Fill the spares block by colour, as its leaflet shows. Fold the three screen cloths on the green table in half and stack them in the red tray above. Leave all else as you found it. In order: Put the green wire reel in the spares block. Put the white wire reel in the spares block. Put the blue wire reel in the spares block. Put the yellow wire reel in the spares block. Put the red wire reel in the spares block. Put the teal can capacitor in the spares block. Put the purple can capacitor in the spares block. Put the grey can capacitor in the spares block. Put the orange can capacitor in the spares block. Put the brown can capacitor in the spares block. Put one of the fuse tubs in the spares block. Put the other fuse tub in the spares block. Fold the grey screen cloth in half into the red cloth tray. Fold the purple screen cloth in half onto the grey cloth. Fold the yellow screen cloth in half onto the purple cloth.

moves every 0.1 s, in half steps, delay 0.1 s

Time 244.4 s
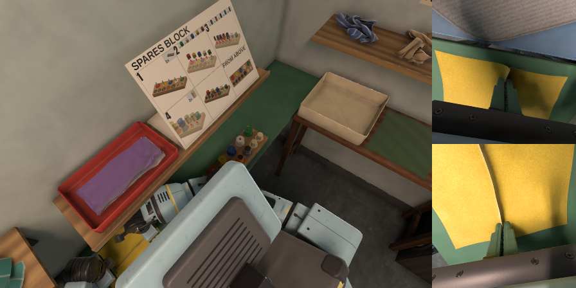C557 R420741299499600501426498568002e492690329 L388742265499600501426498567002e399693188

R500482500518500520500 L500480498518500520500
R500476498520500520500 L500476500520500520500
R500476500522500521500 L500476500522500521500
R500476500522500523500 L500476500522500521500
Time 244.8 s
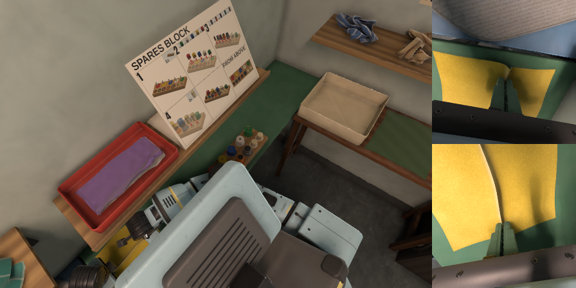C557 R420738299485598513428480566002e494687333 L388738265485598513428480566002e399693181

R500474500520500522500 L500474500520500522500
R500474502520500520500 L502472500520500522500
R500474502520500520500 L502472500520500522500
R500474500522500523500 L500474500522500523500
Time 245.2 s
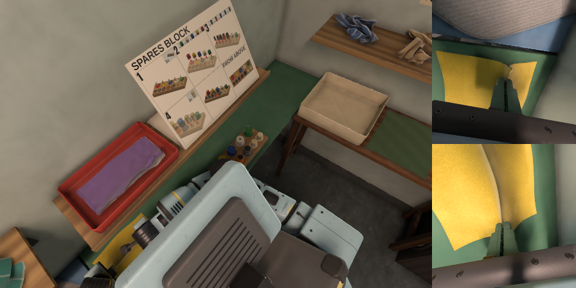C557 R420733299470591527433459562002e495682335 L388733265470591528433459562002e401692173

R500472500522500523500 L500474500522500521500
R502466500522502521500 L502468500520500520500
R504458500520502520500 L504458500520500522500
R508446501520500522500 L508446501520500522500e506486481
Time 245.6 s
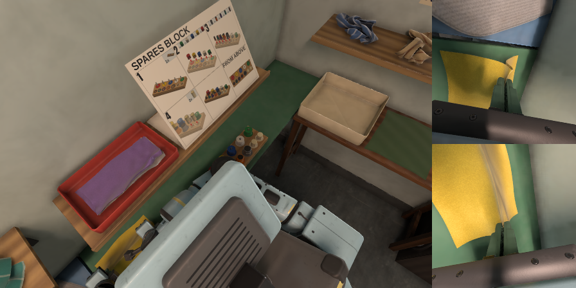C557 R420726299455580541441439554002e496677335 L388726265456580541441440554002e402693166

R516436504520500520500 L516436502520500520500e505482489
R525436509516500516500 L523438507516500518500e500486500
R532448516511500511500 L533450514511498511500
R545466525506498505500 L548464524504498504500
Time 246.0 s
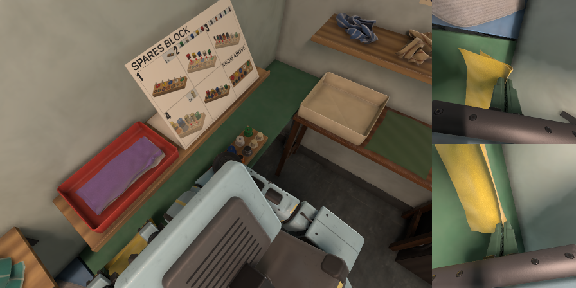C557 R423713300444566551452425545002e498669336 L391713265445566551451425544002e403690163

R557476533500498498500 L561476529498498498500
R562482535495498493500 L567484532494496495500
R564484536495496493500 L567486532494496495500
R564486536495496493500 L567484532494496495500e491476592
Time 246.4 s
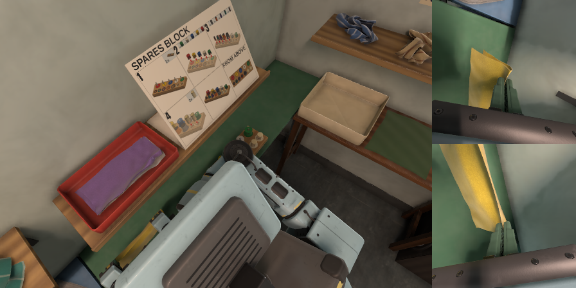C557 R434707306443565550451424543002e507666345 L403707271443565550451424543002e400688176

R564484536495498493500 L567484532495496493500e496470588
R565482532493498493500 L567484528493498491500e503464583
R567482526493498491500 L570484524491500491500e509452578
R570484520491500489500 L570482520491500491500e515432566
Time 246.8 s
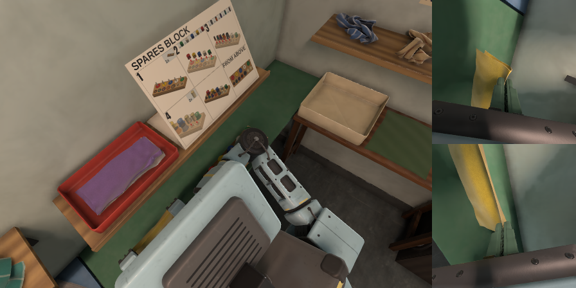C557 R449703314445570546447429545002e520664355 L418704278446570546446429545002e399682195

R569484516491500489500 L566482518491500489500
R555486512493500489500 L555486512491500489500e520436539
R537492510495502491500 L539492509493500493500e520438522
R519494506 L520494504e511464509
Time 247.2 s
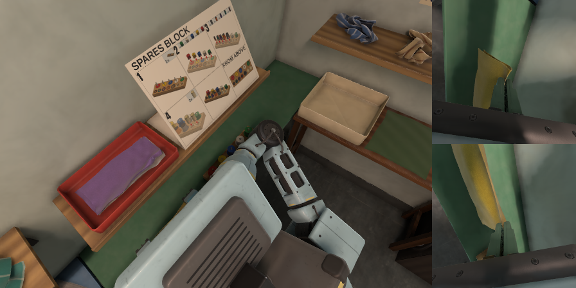C557 R463700318450576541441435549002e532663360 L432700282451577541441436549002e402668208

Le504492504
L498500500500500498500
hold
hold
